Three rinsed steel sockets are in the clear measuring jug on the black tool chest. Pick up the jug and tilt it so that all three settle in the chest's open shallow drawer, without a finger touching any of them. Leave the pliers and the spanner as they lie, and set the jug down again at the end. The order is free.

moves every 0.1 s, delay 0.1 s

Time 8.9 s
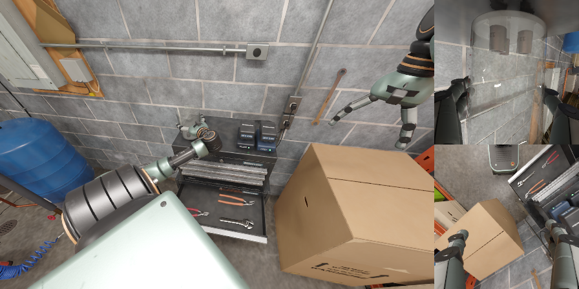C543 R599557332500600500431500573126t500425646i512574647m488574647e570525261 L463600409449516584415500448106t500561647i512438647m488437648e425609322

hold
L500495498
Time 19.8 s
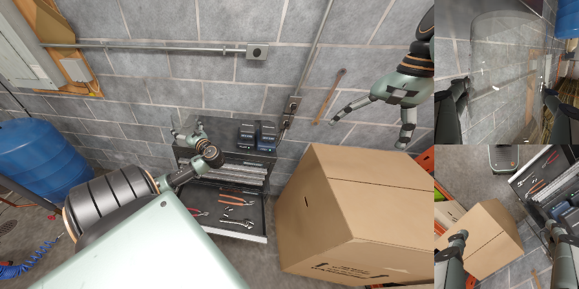C543 R599557332500600500431500573126t500425646i512574647m488574647e570525262 L462595392444505582417494444106t500560646i512438647m488437648e426616311

L501509531497503494500
L501510522498503496500
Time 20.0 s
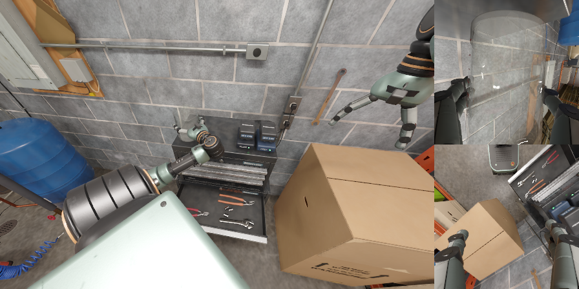C543 R599557332500600500431500573126t500425646i512574647m488574647e570525261 L463597401445510583416498445106t500560646i512438647m488437648e425611319

L500511513499502498500
L500511507499501499500
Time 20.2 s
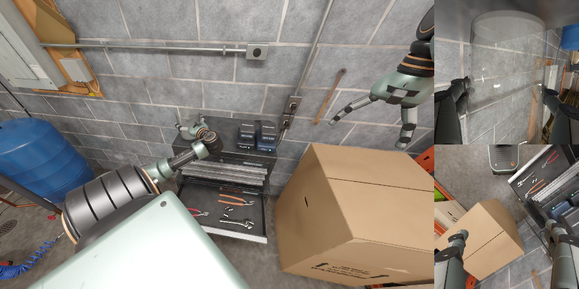C543 R599557332500600500431500573126t500425646i512574647m488574647e570525261 L463599407447514584415499447106t500560646i512438647m488437648e425610321

L500508502499501499500
L501505499
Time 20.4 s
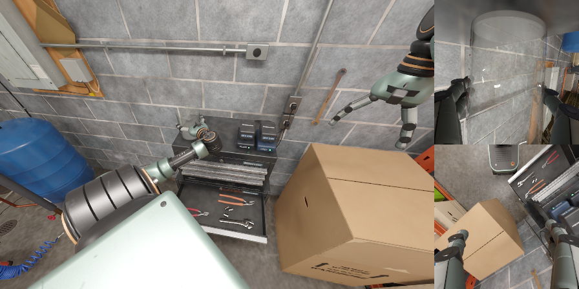C543 R599557332500600500431500573126t500425646i512574647m488574647e570525261 L463602409448515584415500447106t500560646i512438647m488437648e426610321

hold
hold
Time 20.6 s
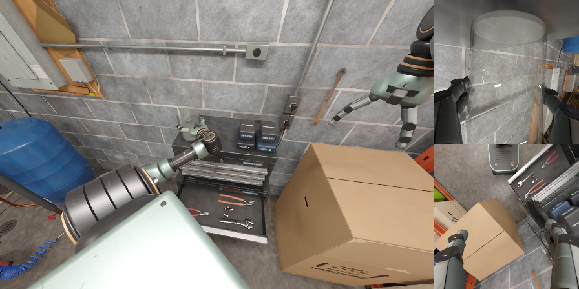C543 R599557332500600500431500573126t500425646i512574647m488574647e570525261 L463603409448515584415500448106t500560646i512438647m488437648e426610321

hold
hold
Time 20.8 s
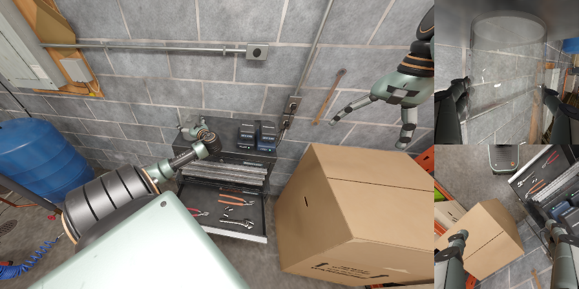C542 R599557332500600500431500573126t500425646i512574647m488574647e570525262 L463603410448515584415500448106t500560646i512438647m488437648e426610321

L499500499t500486502i500515502m500510502
Lt500495501i500505501m500503501
Lt500501500i500499500m500499500
Lt500502500i500498500m500498500
Lt500503500i500497500m500497500
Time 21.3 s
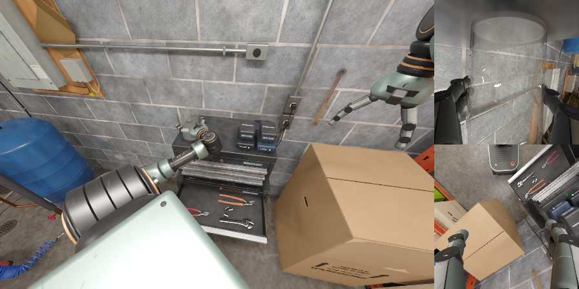C542 R599557332500600500431500573126t500425646i512574647m488574647e570525262 L463603410449515584415500448109t500562646i512437647m488435648e426610321

Lt500504500i500496500m500496500
Lt500509500i500492500m500494499
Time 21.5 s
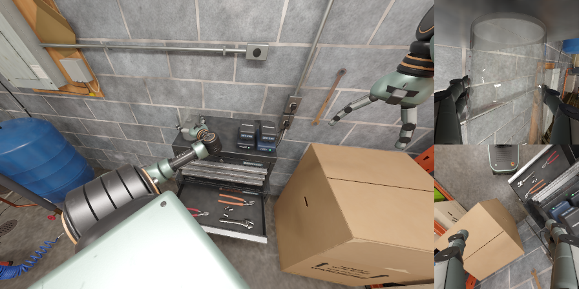C542 R599557332500600500431500573126t500425646i512574647m488574647e570525262 L463604410448515584415500448113t500564646i512435647m488433648e426610321

Lt500508500i500492500m500494499
Lt500507500
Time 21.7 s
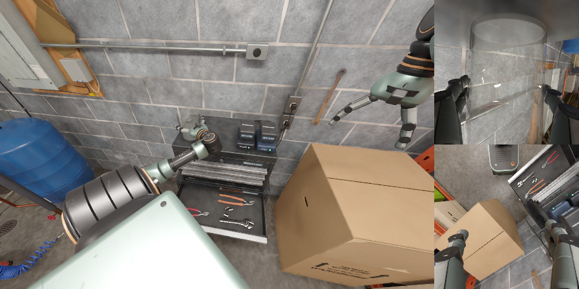C543 R599557332500600500431500573126t500425646i512574647m488574647e570525262 L463604410448515584415500448123t500570646i512430647m488430647e426610320

hold
Lt500502500m500499500
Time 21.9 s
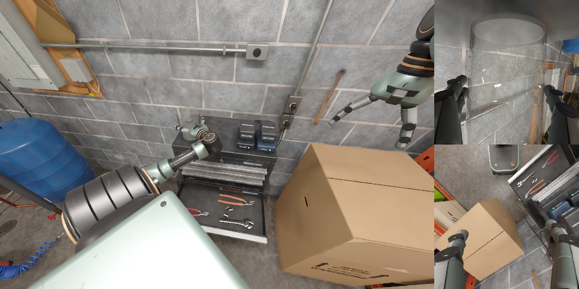C542 R599557332500600500431500573126t500425646i512574647m488574647e570525262 L463604410448515584415500448126t500574646i512426647m488427647e426610321

hold
L501498497
L504497491
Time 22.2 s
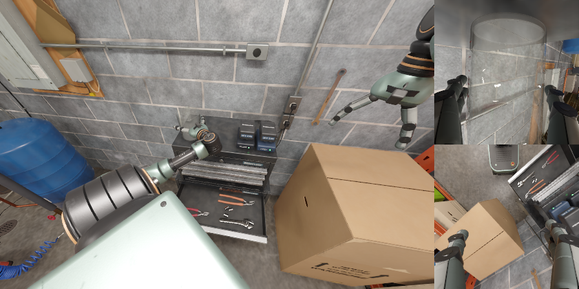C542 R599557332500600500431500573126t500425646i512574647m488574647e570525262 L463604410448515584415500448126t500575646i512426647m488426647e426610321

L509495484
L517493471
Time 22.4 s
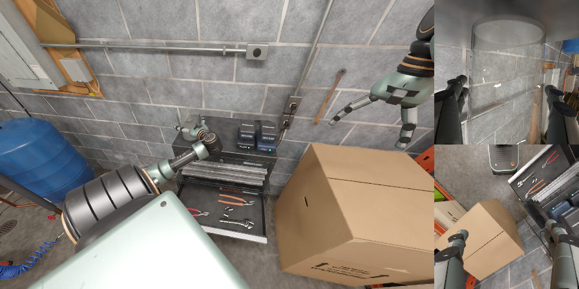C543 R599557332500600500431500573126t500425646i512574647m488574647e570525262 L464604408448515584415500448126t500575646i512426647m488426647e426611320

L523492461
L526491456
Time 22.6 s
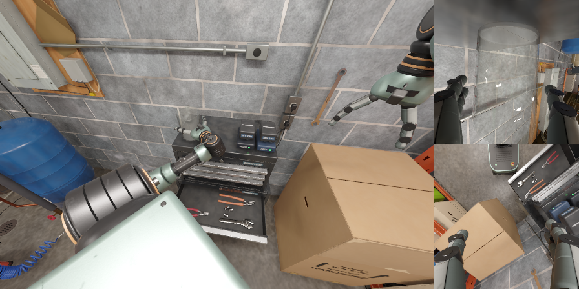C543 R599557331500600500431500573126t500425646i512574647m488574647e571525261 L467603403449516584415500448126t500575646i512426647m488426647e431616316

L525491459
L519493468
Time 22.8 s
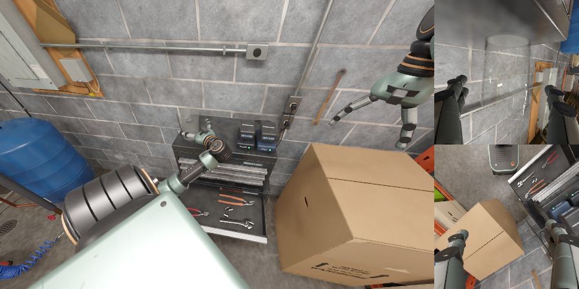C543 R599557331500600500431500573126t500425646i512574647m488574647e570525262 L473601394449516584415500448126t500575646i512426647m488426647e440624307

L512495478
L504497489
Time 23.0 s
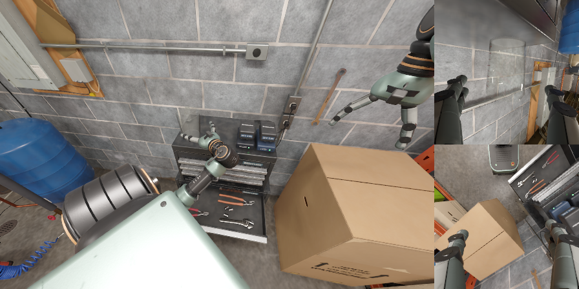C542 R599557332500600500431500573126t500425646i512574647m488574647e570525262 L477599387449516584415500448126t500575646i512426647m488426647e449629298

L500499497
hold
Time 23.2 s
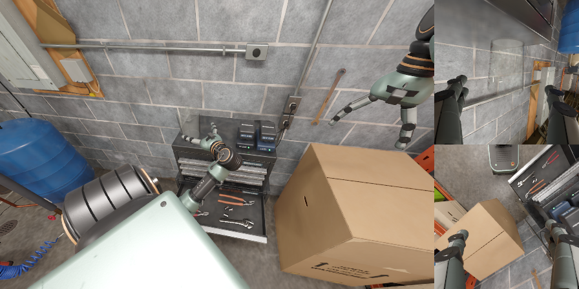C542 R599557332500600500431500573126t500425646i512574647m488574647e570525262 L478599384448515584415500448126t500575646i512426647m488426647e453630294

hold
hold
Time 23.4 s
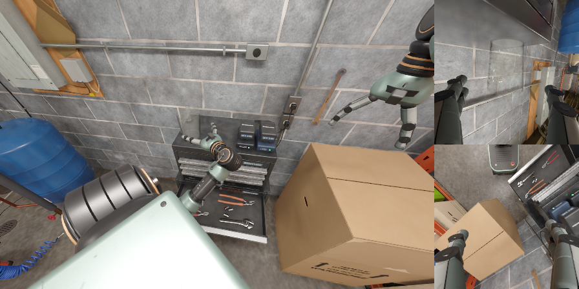C542 R599557332500600500431500573126t500425646i512574647m488574647e570525262 L478599384448515584415500448126t500575646i512426647m488426647e453630294

hold
hold
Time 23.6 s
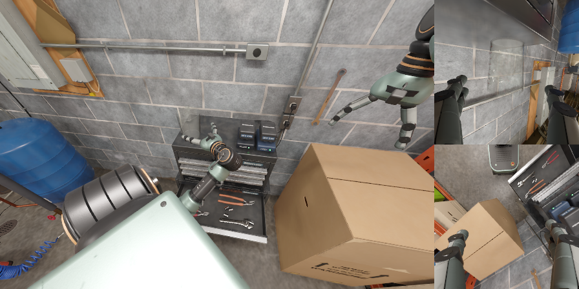C542 R599557332500600500431500573126t500425646i512574647m488574647e570525262 L478599384448515584415500448126t500575646i512426647m488426647e453630294

hold
hold
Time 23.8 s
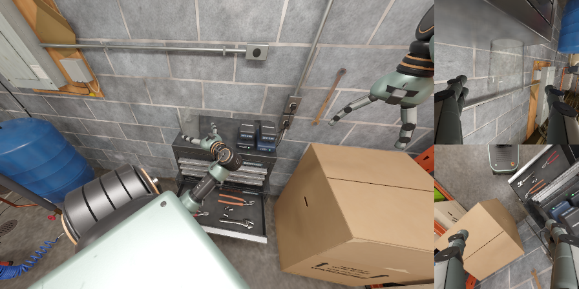C542 R599557332500600500431500573126t500425646i512574647m488574647e570525262 L478599384448515584415500448126t500575646i512426647m488426647e453630294

hold
hold
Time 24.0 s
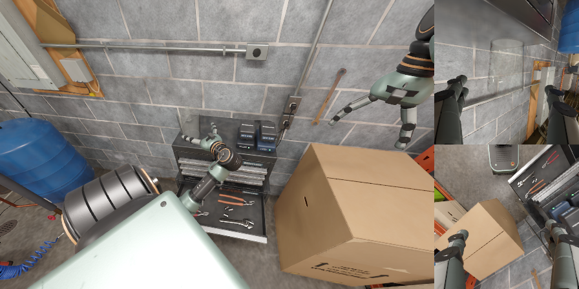C542 R599557332500600500431500573126t500425646i512574647m488574647e570525262 L478599384448515584415500448126t500575646i512426647m488426647e453630294

hold
hold
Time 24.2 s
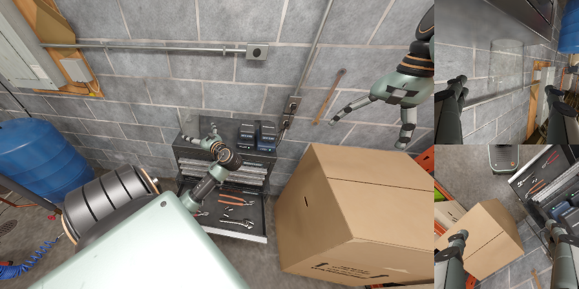C542 R599557332500600500431500573126t500425646i512574647m488574647e570525262 L478599384448515584415500448126t500575646i512426647m488426647e453630294

hold
hold
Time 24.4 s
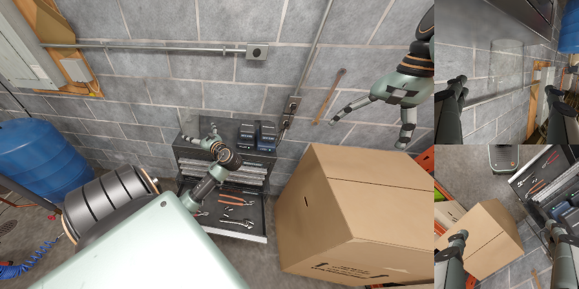C542 R599557332500600500431500573126t500425646i512574647m488574647e570525262 L478599384448515584415500448126t500575646i512426647m488426647e453630294

done
